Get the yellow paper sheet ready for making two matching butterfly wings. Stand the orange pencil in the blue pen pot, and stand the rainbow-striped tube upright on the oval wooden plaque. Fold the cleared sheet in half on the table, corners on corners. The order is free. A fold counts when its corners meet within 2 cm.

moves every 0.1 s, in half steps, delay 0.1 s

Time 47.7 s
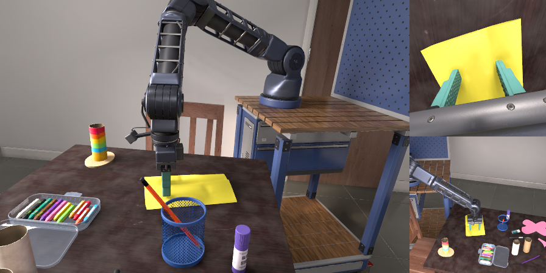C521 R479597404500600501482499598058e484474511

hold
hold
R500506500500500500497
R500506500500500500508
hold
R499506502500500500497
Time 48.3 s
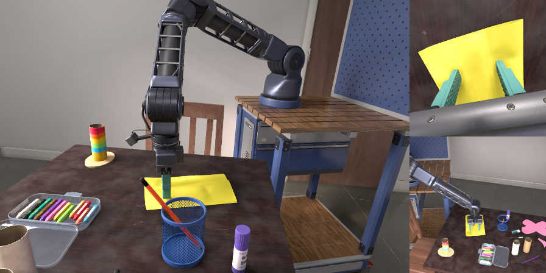C521 R479598404500600500482500598055e484474511

hold
hold
R499506502500500500508
R500506500500500500497
hold
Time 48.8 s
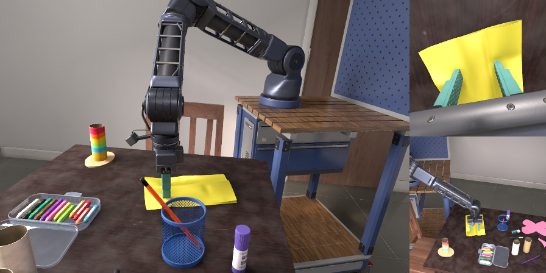C521 R479598404500600500482500598052e484474511

hold
R500506503500500500497
hold
R500506503500500500497
hold
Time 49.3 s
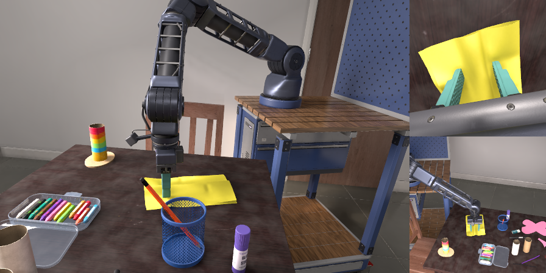C521 R479598404500600500482500598045e484474511

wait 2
R500492500
R500476500499500502500
R500452500495500503500e504468521
R498428499488500508540e506446533
R500408503481500511540
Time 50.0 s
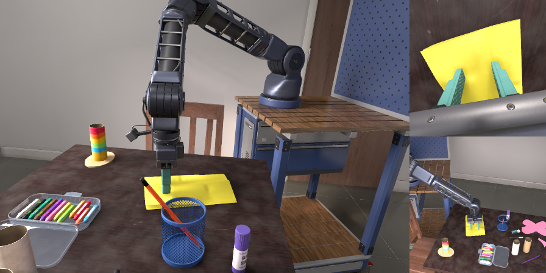C521 R479594404499600499482501598045e485472512

R501392506476500514540
R503382515472500516540
R505378522471500517540
R509380528471500517527
R507384529473500517500e548388574
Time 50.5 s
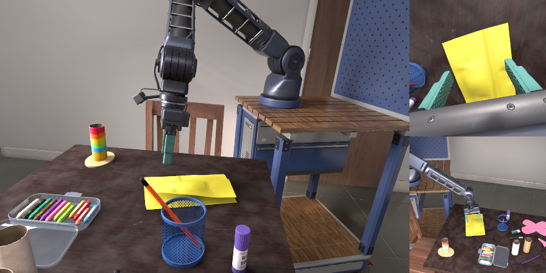C521 R479572406488598482481516597091e489453523

R506396528477500515500e546404568
R507410523480500512500
R505430519
R506450515
R502470510
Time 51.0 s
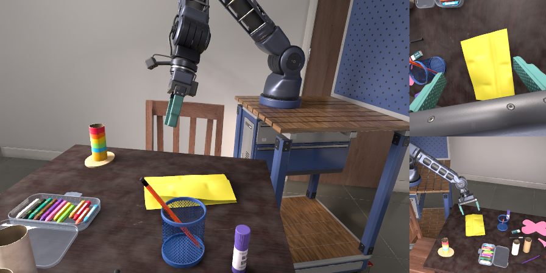C521 R481553411480592468479528594110e498434536

hold
hold
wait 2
R497512495500500500460
R495526491503500500460
R488548486509500495460
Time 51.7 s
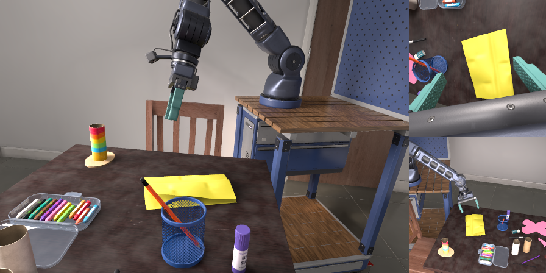C521 R481551412480592468479528594110e499433537

R487564482516500490500
R483582476525500484469
R480596474531500481500e444612432
R480606471535500479500e446626420
R478612470536500478500e452634416
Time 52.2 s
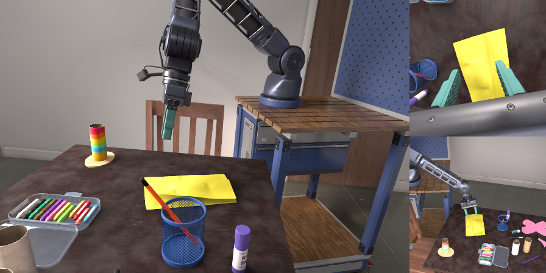C521 R478563408486597479481519596058e492445530

R481616472531500481500e465628416
R484616475525500484500e476616424
R488608483e482594442
R493596489508500496500
R495574496
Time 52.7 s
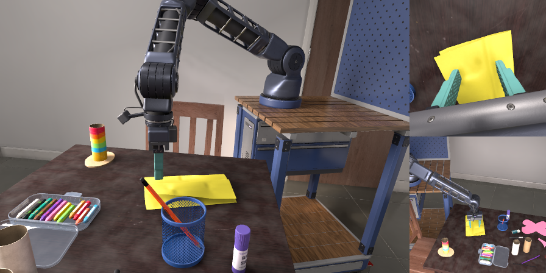C521 R475586403499600499482501598058e485469514

R498556499
R500536500
R500524500
R500514500
hold
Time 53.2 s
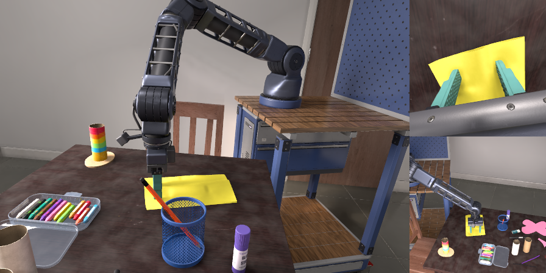C521 R474598402499600500482500598058e484477510

hold
hold
R500506500500500500497
R500506500500500500508
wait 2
R502506501500500500497
hold
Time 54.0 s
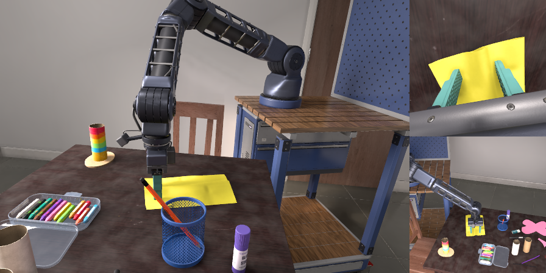C521 R474598402499600500482500598056e484477510

hold
R499506502500500500508
R499506502500500500497
hold
hold
hold
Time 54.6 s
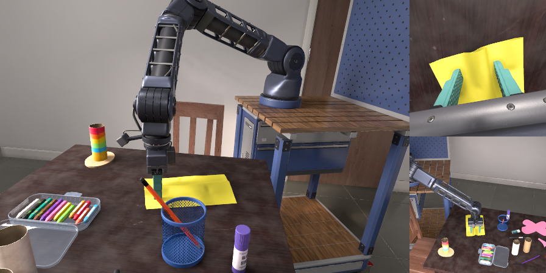C521 R474598402499600500482500598049e484477510

R502506501500500500497
hold
R500506500500500500497
hold
R499506502500500500497
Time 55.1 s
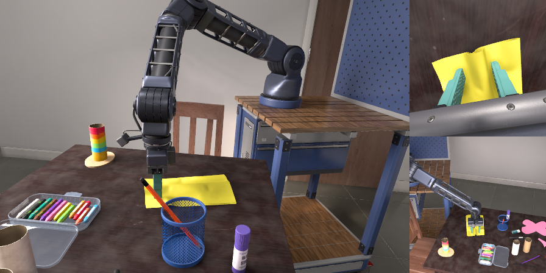C521 R474598402499600500482500598044e484477510

hold
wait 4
R500492500500500500503
R500476500497500500500
R500450500493500505500
R500428500488500508540e508442535
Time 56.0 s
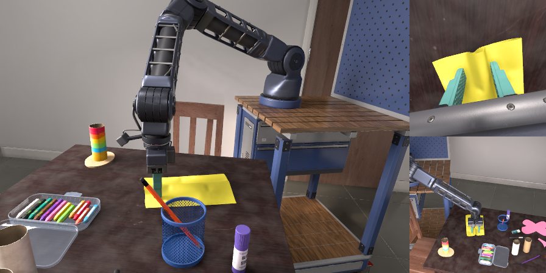C521 R474597402500600500482500598044e484476511

R503406503480500512540
R507390508476500514540
R515380517472500516526
R520378526472500519500
R525380530471500517500e547376576
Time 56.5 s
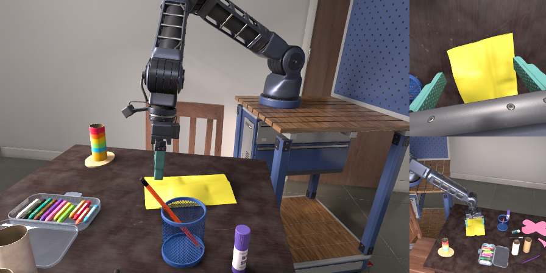C521 R475579403492599487482511598110e487460520

R525386533473500517500e551382574
R523398529476500514500e549400567
R521412528481500511500
R516432521488500508500
R513450516
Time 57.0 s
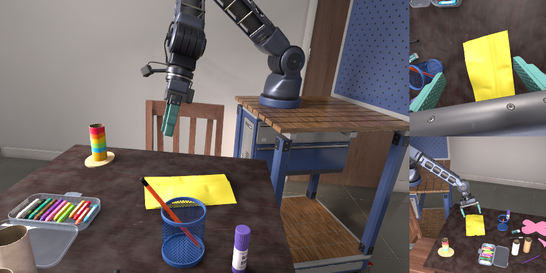C521 R479557409481593470480527594110e497437534

R508470509
R503484505
hold
hold
hold
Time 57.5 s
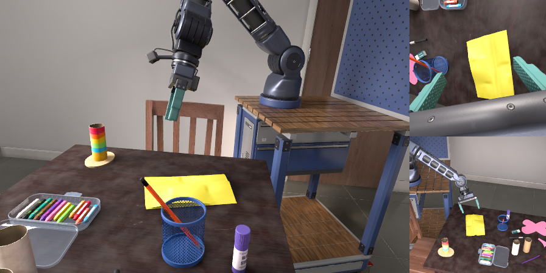C521 R481550411479592467479528594110e501431537

hold
hold
hold
hold
hold
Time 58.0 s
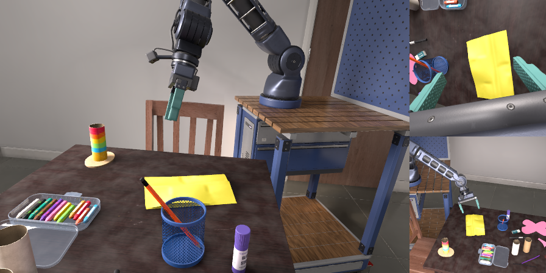C521 R481550411479592467479528594110e501431537

hold
hold
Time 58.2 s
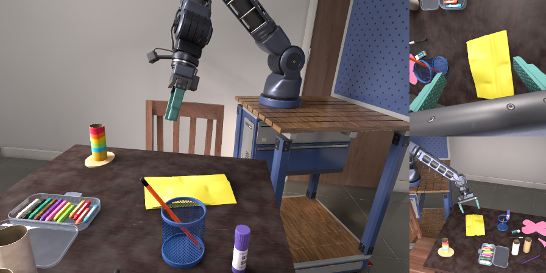C521 R481550411479592467479528594110e501431537

hold
R500500500
hold
hold
hold
R500500500
done
